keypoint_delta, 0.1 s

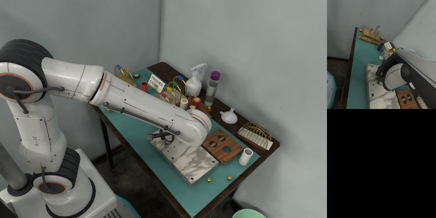R 46 685 554, -5 99 10, -15 -11 98, 1, tips 21 55 176, 35 77 179, 9 76 177, -14 61 79, -31 60 72. Base. Camera 808, 3 69 73, 100 -5 0

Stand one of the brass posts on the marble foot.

R524507472500500501501502492t503511496i498491497m500498499r500500500l501500500
